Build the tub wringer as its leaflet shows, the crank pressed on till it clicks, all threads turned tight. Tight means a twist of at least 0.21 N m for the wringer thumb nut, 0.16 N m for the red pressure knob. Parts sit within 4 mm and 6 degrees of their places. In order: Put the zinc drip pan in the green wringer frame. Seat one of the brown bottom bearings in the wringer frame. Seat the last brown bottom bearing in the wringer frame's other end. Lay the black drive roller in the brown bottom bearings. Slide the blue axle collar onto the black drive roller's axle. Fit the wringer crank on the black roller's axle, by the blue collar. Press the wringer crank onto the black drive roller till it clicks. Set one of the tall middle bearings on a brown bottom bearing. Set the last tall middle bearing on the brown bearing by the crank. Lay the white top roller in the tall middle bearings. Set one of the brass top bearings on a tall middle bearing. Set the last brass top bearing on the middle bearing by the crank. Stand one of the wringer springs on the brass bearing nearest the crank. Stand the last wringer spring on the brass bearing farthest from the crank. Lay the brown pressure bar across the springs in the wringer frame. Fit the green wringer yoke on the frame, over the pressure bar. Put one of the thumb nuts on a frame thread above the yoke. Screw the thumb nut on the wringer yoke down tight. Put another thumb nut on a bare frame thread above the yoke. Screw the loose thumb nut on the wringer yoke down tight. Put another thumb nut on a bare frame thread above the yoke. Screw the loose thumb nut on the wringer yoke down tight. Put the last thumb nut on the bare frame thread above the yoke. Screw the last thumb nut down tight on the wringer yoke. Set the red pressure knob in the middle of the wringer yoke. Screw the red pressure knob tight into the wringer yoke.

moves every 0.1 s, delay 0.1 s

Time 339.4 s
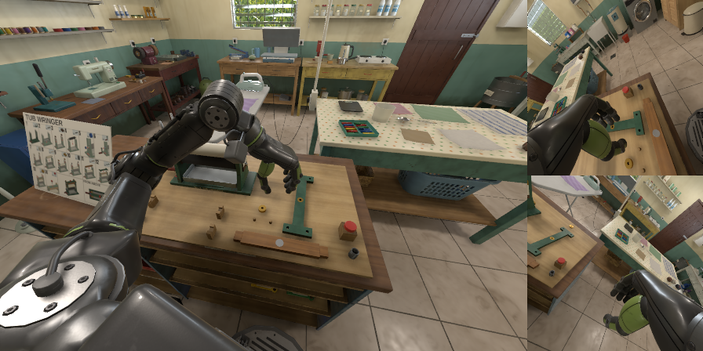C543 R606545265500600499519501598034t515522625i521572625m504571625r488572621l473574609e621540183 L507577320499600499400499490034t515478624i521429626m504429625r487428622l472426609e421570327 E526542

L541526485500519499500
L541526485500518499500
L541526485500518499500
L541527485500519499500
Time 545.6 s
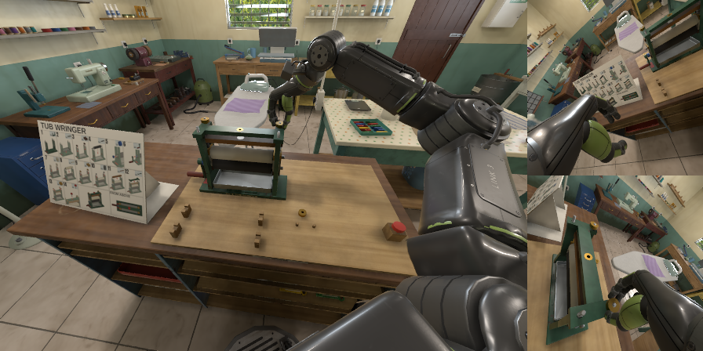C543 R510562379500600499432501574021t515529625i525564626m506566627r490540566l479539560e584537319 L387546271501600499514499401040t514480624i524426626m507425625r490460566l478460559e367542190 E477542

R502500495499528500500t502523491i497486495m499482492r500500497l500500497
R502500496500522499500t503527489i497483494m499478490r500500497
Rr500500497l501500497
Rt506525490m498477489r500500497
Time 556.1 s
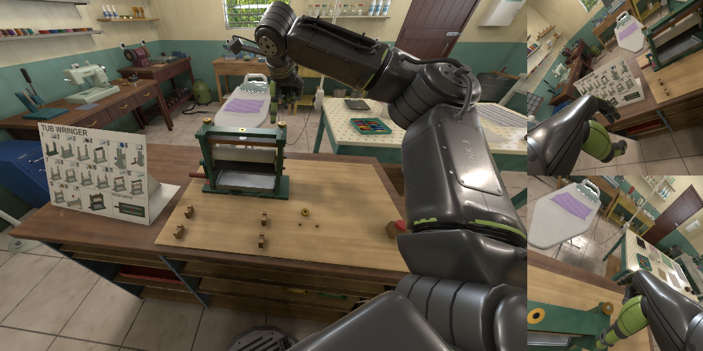C543 R509553380500600499541501591072t515488623i515606623m506544574r490540566l479539560e564524323 L387545271500600499514499401040t514480624i524426626m507425625r490460566l478460559e366542190 E477542

B519544484
B522550482
B524554480
B525557479
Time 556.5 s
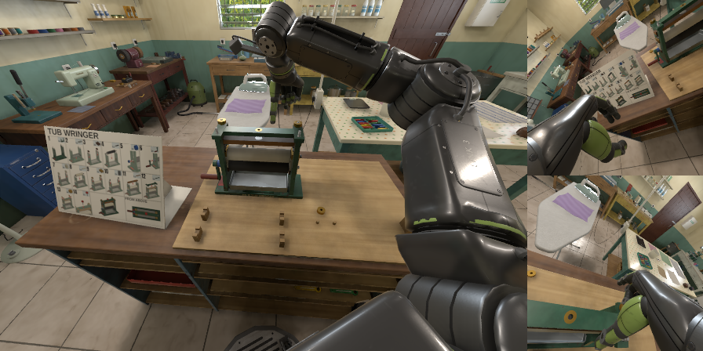C543 R509553380500600499541501591072t515488623i515606623m506544574r490540566l479539560e565524323 L387546271501600499514499401040t514480624i524426626m507425625r490460566l478460559e367542190 E477542

B526559478
B527561477
B528562477
B527561478
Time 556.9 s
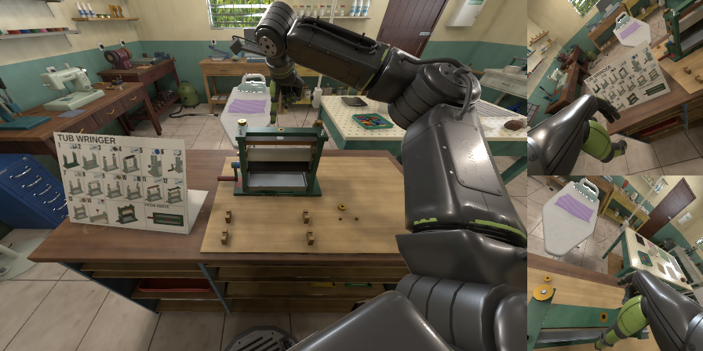C543 R509553380500600499541501591072t515488623i515606623m506544574r490540566l479539560e565524323 L387546271501600499514499401040t514480624i524426626m507425625r490460566l478460559e367542190 E477542

B526559478
B525556479
B523553480
B521549482
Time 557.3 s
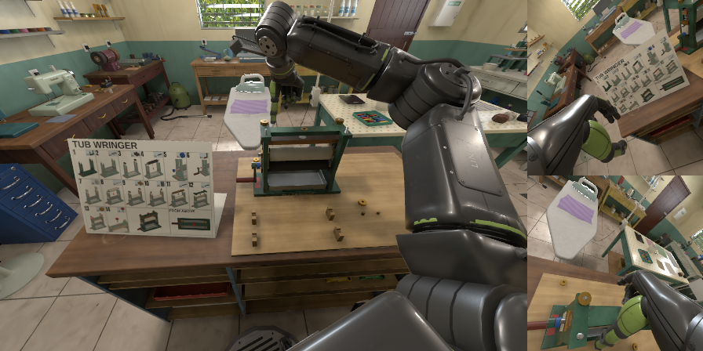C543 R510553379501600499541501591072t515488623i515606623m506544574r490540566l479539560e566524323 L388546271501600499514499401040t514480624i524426626m507425625r490460566l478460559e368542190 E477542

B519544484
B516537487
B513530489
B510523491
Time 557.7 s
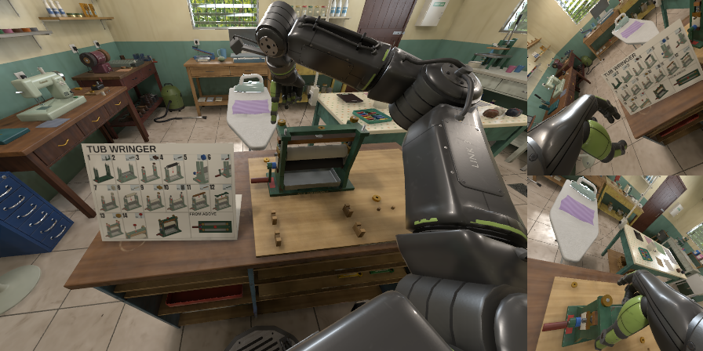C543 R510553379501600499541501591072t515488623i515606623m506544574r490540566l479539560e567524323 L388546270501600499514499401040t514480624i524426626m507425625r490460566l478460559e369542190 E477542

B506515494
B503507497
hold
hold
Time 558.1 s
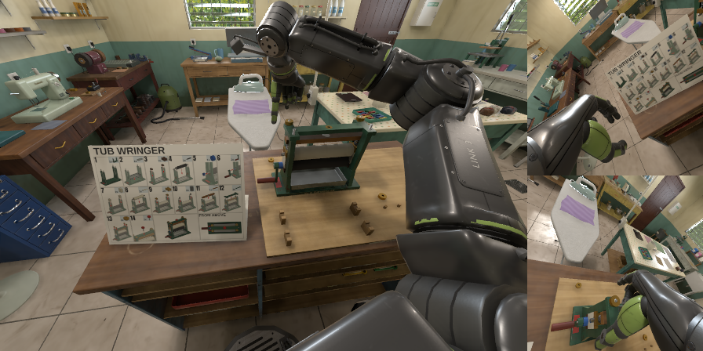C543 R510553379501600499541501591072t515488623i515606623m506544574r490540566l479539560e568524323 L388546270501600499514499401040t514480624i524426626m507425625r490460566l478460559e369541190 E477542

hold
hold
hold
hold
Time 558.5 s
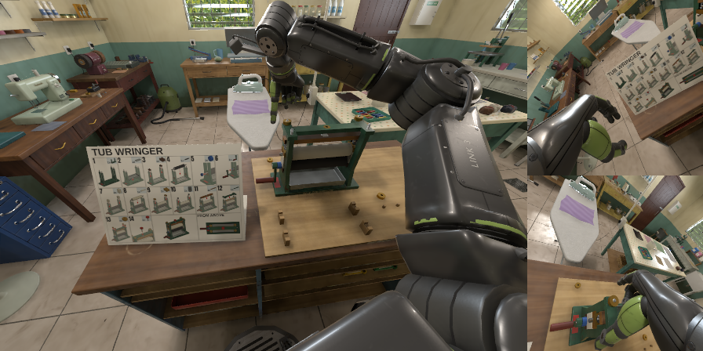C543 R510553379500600499541501591072t515488623i515606623m506544574r490540566l479539560e565524323 L387546270501600499514499401040t514480624i524426626m507425625r490460566l478460559e367542190 E477542

hold
hold
hold
hold
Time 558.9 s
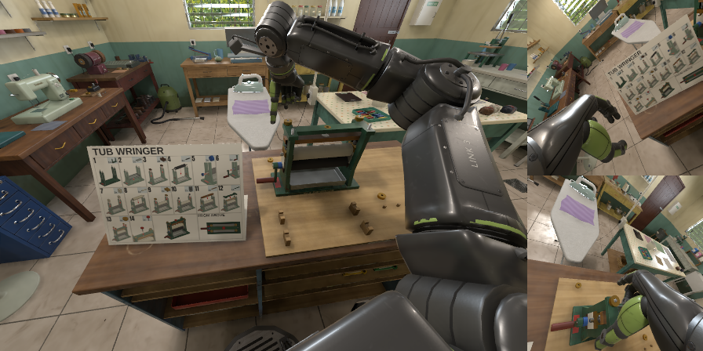C543 R510553379501600499541501591072t515488623i515606623m506544574r490540566l479539560e566524323 L387546270501600499514499401040t514480624i524426626m507425625r490460566l478460559e367542190 E477542

hold
hold
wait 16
R499508508500496495500t500504501i500496501
R497517519500492490500t500516501i500482502
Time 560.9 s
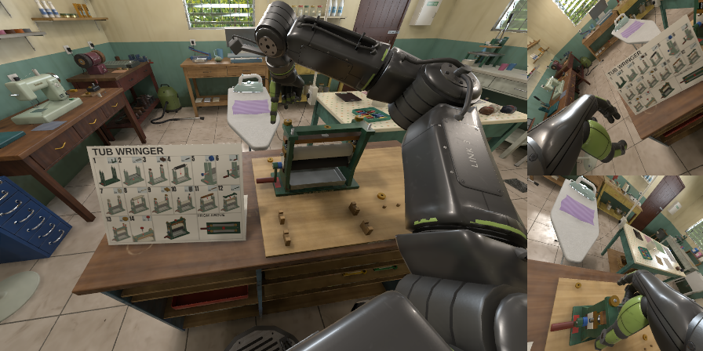C543 R510553380501600499541501591071t515488623i515605623m506544574r490540566l479539560e566524323 L387546270501600499514499401040t514480624i524426626m507425625r490460566l478460559e367542190 E477542

R494528530500489484500i500482502
R493534537500486480500t500512500i500486500
R492539539500484479500t500512500i500489500
R493541537501483478500t500514500i500488500
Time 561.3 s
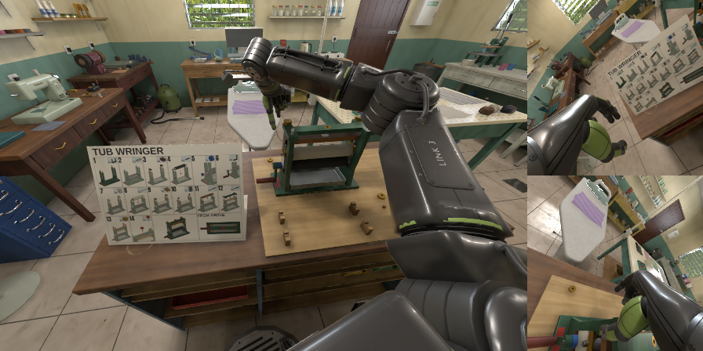C543 R508566393526596500522494597045t516505624i515586625m506544574r490540566l479539560e556528326 L387546271501600499514499401040t514480624i524426626m507425625r490460566l478460559e367542190 E477542

R495544532501482478500t500503500i500498500e470520507
R496548527501482478500t500510499i501490499m500500499r500500499l500500499e471522506
R496552521501483478500t500502500i500496500m501500500r500500501l500501500e475527504
R496556516501483478500t500503500l500501500e477531503
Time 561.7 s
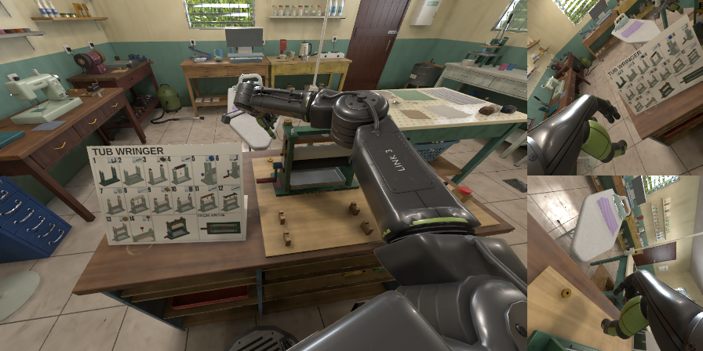C543 R506586407555583510494492600028t515516624i516575625m506544574r490540566l479539559e543536330 L387546270501600499514499401040t514480624i524426626m507425625r490460566l478460559e368542190 E477542

R497557513501483478500t500502500i500497500m500500501r500500501l500500501e478534502
R498555510500484479500t501516497i502484496m500500498r500500498l500500498e480534499
R499545508500486483500t500502500i500501500m499500500r500500499l500499500e482528498
R500534505501489488500m500500501e487524499
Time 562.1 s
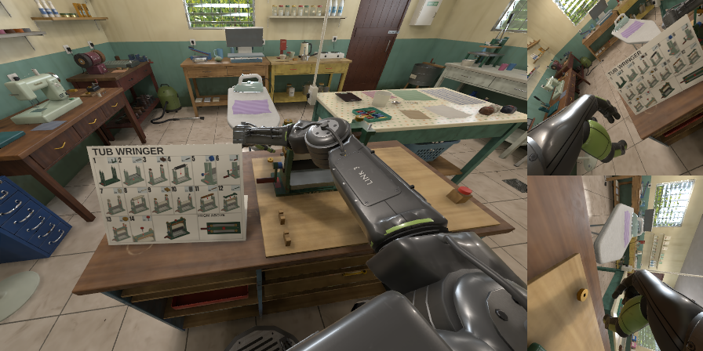C543 R505609413574562525469499595014t516525623i517565624m506544573r490540565l479539559e533550330 L388546270501600499514499401040t514480624i524426626m507425625r490460566l478460559e368542190 E477542

R501517502501494494500r500500501
hold
R501499500
R501499500500500500500
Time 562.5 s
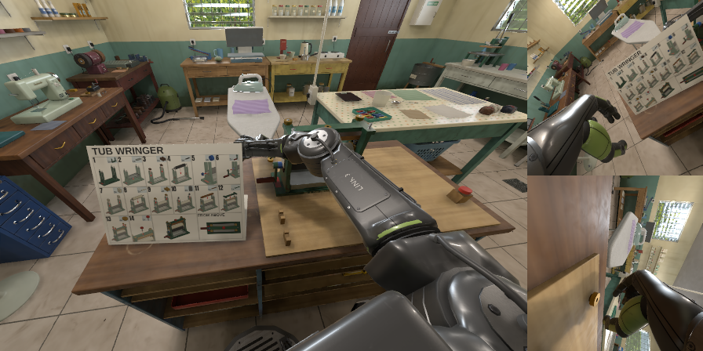C543 R505615415577556531462501593024t515520624i516574625m506544575r490540566l479539560e530556330 L388546270501600499514499401040t514480624i524426626m507425625r490460566l478460559e368542190 E477542

hold
hold
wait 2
R503499499
hold
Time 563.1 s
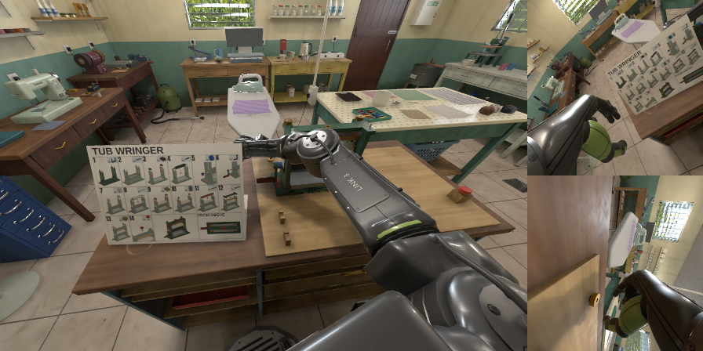C543 R505615415577556531462501592024t515519624i516574625m506544575r490540566l479539560e530556330 L388546270501600499514499401040t514480624i524426626m507425625r490460566l478460559e368542190 E477542

hold
hold
R502508499
R501517498
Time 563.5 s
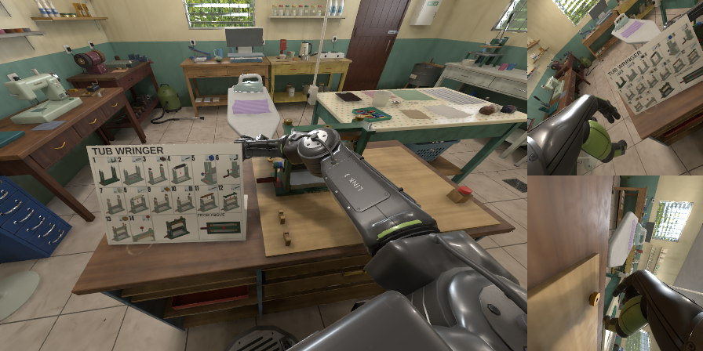C543 R505615415577556531462501593024t515519624i516574625m506544575r490540566l479539560e530556330 L388546270501600499514499401040t514480624i524426626m507425625r490460566l478460559e368542190 E477542

R501521498
R500519498
R501511499
R501503499
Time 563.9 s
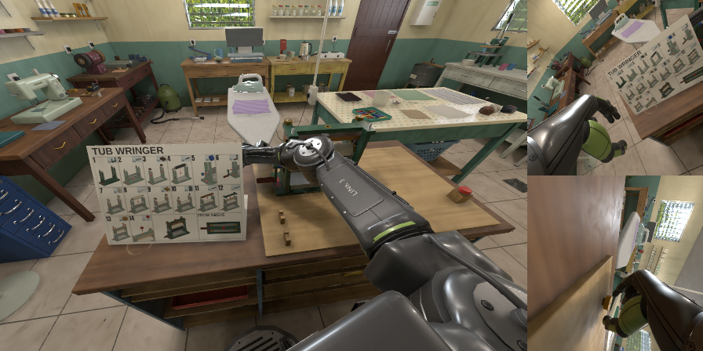C543 R505623414577556531462501593024t515519624i516574625m506544575r490540566l479539560e528561329 L388546270501600499514499401040t514480624i524426626m507425625r490460566l478460559e368542190 E477542

hold
Rt500507500i500494500
Rt500512500i500488500
Rt500503500i500496500
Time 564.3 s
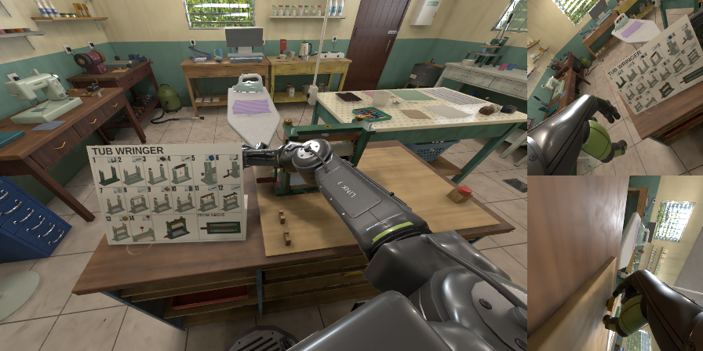C543 R505624414577556531462501593020t515523624i516571626m506544575r490540566l479539560e527562329 L388546270501600499514499401040t514480624i524426626m507425625r490460566l478460559e368542190 E477542

Rt500507499i500494499m500500499r500500499l500501499
Rt500512497i501489497m500500497r500500497l501500498
Rt501515496i502486496l501501497
Rt501510498i501490498m500500497r500500497
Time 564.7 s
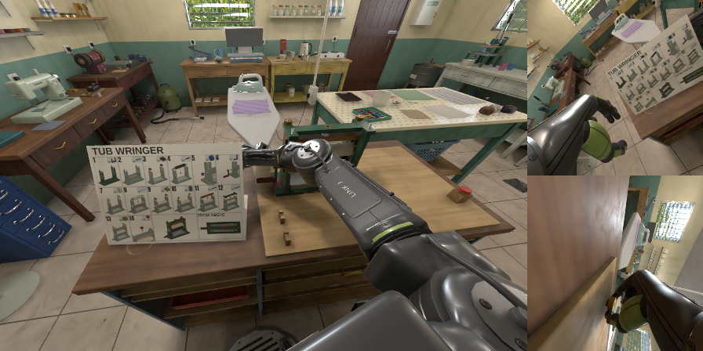C543 R505624414577556531462501592009t515530624i515564625m506544573r490540564l479539558e528562329 L388546270501600499514499401040t514480624i524426626m507425625r490460566l478460559e368542190 E477542

Rt501509498m500500497r500500497l501500497
Ri501490497m500500497r500500497l500500498
Rt501511497i502488496m500500497r500500497l500500498
Rt501512497m500500497r500500497l500500498
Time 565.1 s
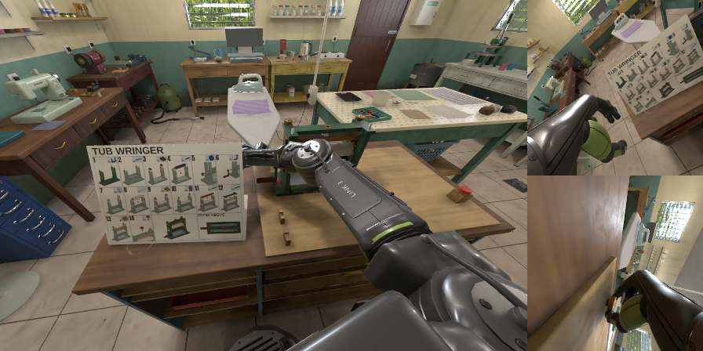C543 R505624414577556531462501592008t515530624i515564625m507544569r490540561l479539555e528562329 L388546270501600499514499401040t514480624i524426626m507425625r490460566l478460559e368542190 E477542

Rt501513497m500500497l500501498 E498500
Rm500500497r500501498l500501498 E482500
E457500
Rm500500497r499501498l500501498 E435500
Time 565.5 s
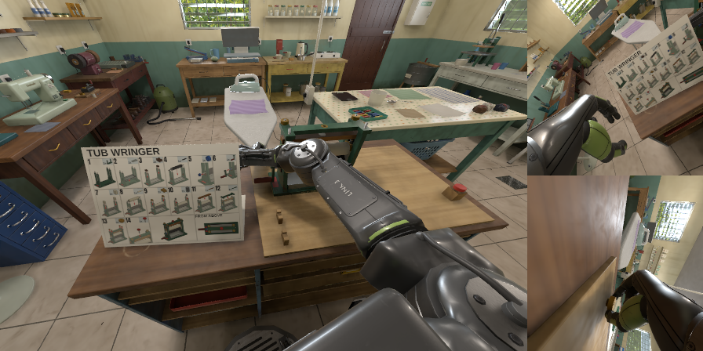C543 R498624415576556534459501591008t515531624i516564625m507544565r491540558l479540552e524562330 L386546266501600499518499402040t514480624i524426626m507425625r490460566l478460559e369542185 E475542

E432500
E451500
Rm500501499r500502499
hold
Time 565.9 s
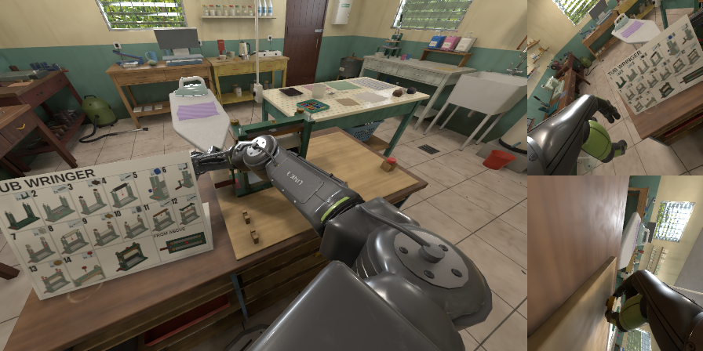C543 R451624409565556552437501578008t515531624i516564625m507544563r490541556l478541551e497562334 L380546238501600499542499409040t514480624i524426626m507425625r490460566l478460559e383542155 E460542

hold
hold
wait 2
R502489500
R502477499500499500500
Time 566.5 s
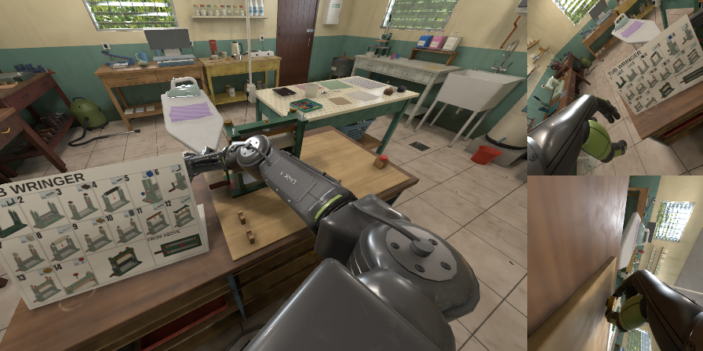C543 R447624408564556553436501576009t515531624i516564625m507545562r490543556l478541551e495562334 L379546235501600499544499410040t514480624i524426626m507425625r490460566l478460559e385542153 E459542

R503462498500497501500t501514496i501487497e514471510
R503454496500494500500i501487496e520463510
R505447495500492500500t502515495i502485495
R505447494500491500500
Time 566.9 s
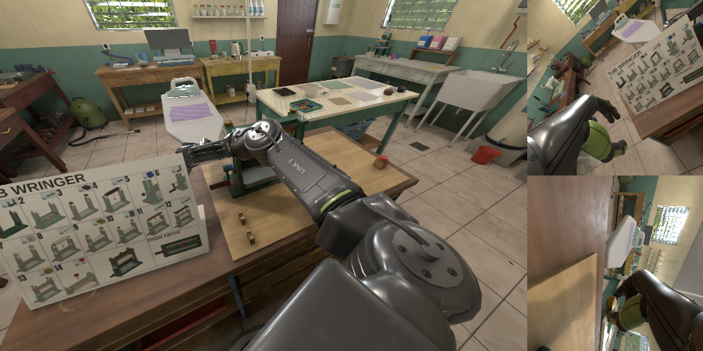C543 R448611408561556556432501573008t515531624i515564625m507545562r490543556l478541551e501551337 L379546235501600499544499410040t514480624i524426626m507425625r490460566l478460559e385542152 E459542

R505445494500492500500t502516495
R504444494500492500500t501515495e523467501
R504444494500491500500t501516495i503484495e522468499
R505445494500491500500e523472498
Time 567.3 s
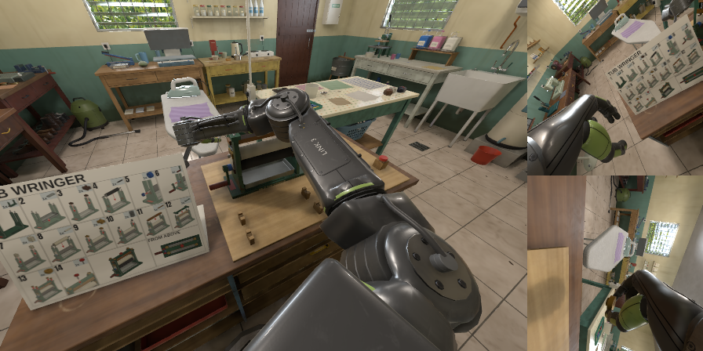C543 R448587405553556564423501564008t516531624i515564625m507545562r490543556l478541551e512536340 L379546235501600499544499410040t514480624i524426626m507425625r490460566l478460559e385542152 E459542

R506444494500491500500e523473497
R507446492499490500500
R512450485499485500500
R519457477500479500500
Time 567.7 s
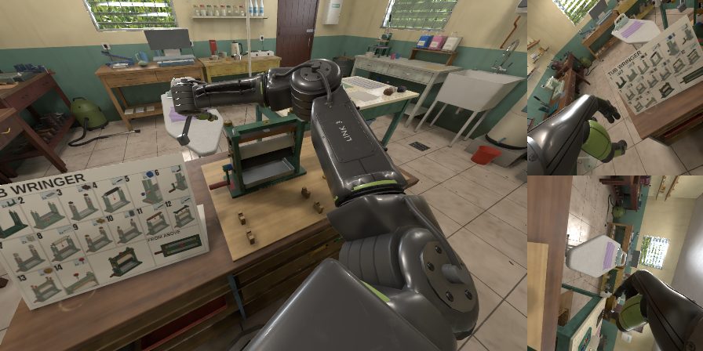C543 R450564403544556571414501552008t516531624i516564625m507545562r490543556l478541551e523524339 L379546235501600499544499410040t514480624i524426626m507425625r490460566l478460559e385542153 E459542

R528470468500473500500
R534485461499469500500e576508494
R537495458499467500500e576518489
R537499458499467500500e571527485
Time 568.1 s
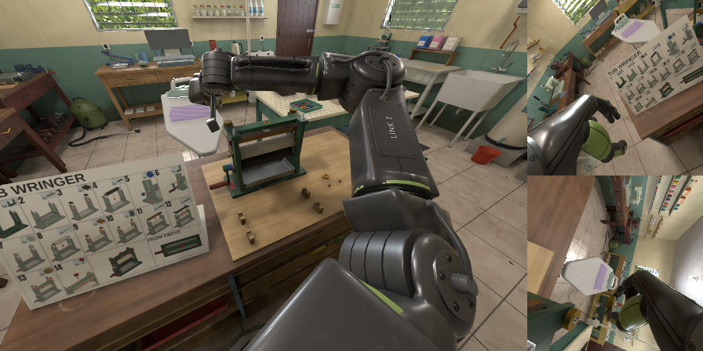C543 R459551390514556582401502516008t516531624i516564625m507545562r490543556l478541551e551523338 L379546235501600499544499410040t514480624i524426626m507425625r490460566l478460559e385542153 E459542

R535501460499468500500e563533482
R532502463499470500500e552534481
R522506473499478500500
R513510483499487500500
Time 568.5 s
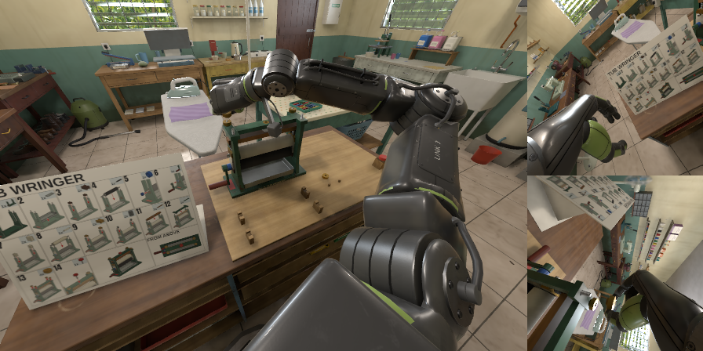C543 R471551373476557579405501470008t516531624i516564625m507545562r490543556l478541551e577536330 L379546235501600499544499410040t514480624i524426626m507425625r490460566l478460559e384542153 E459542

R505509493499494500500
R502503498
hold
hold
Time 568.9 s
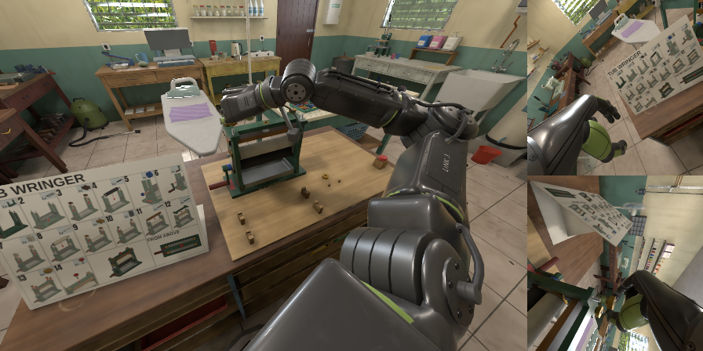C543 R474554368466557575409501458008t516531624i516564625m507545562r490543556l478541551e583541328 L379546235501600499544499410040t514480624i524426626m507425625r490460566l478460559e384542153 E459542

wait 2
R500500500
hold
R500500499
hold
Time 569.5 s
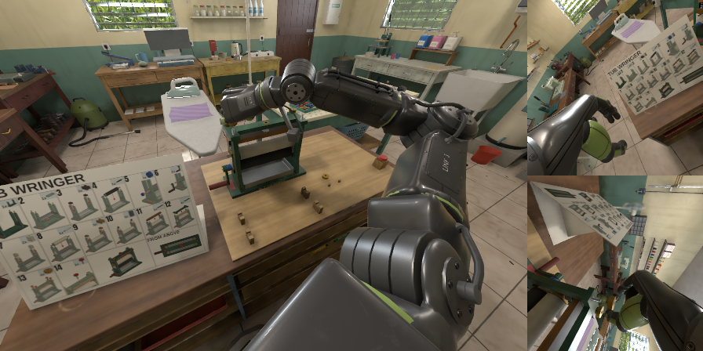C543 R474555368466557575409501458008t516531624i516564625m507545562r490543556l478541551e583541328 L379546235501600499544499410040t514480624i524426626m507425625r490460566l478460559e384542153 E459542

hold
hold
R501503501498500499500
R502506502496499499500
R502507501
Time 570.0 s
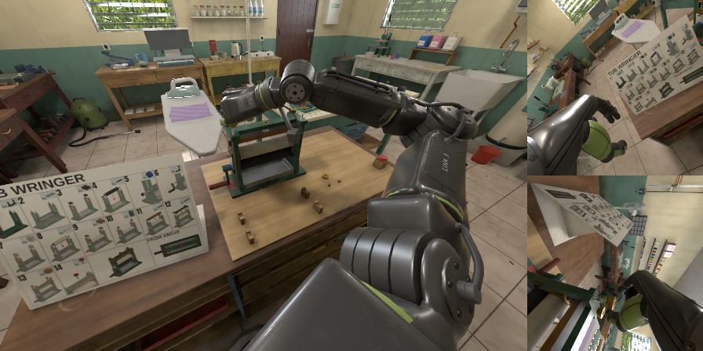C543 R474556369466559574409501458008t516531624i516564625m507545562r490543556l478541551e582541328 L379546235501600499544499410040t514480624i524426626m507425625r490460566l478460559e384542153 E459542

R501506500499500500500
R501506499
R501505499
hold
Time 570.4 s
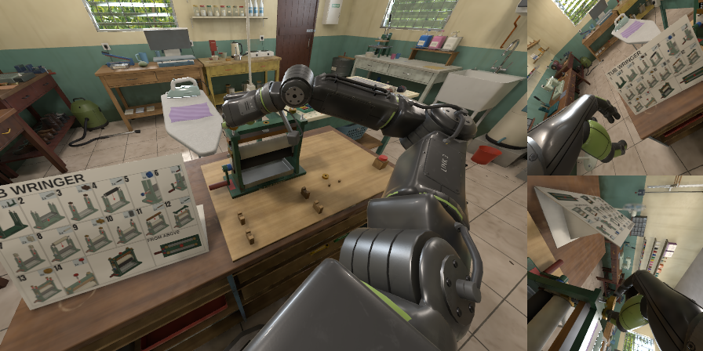C543 R474558369466560572409500458008t515531624i516564625m507545562r490543556l478541551e583542328 L379546235501600499544499410040t514480624i524426626m507425625r490460566l478460559e384542153 E459542

hold
hold
hold
R501499500
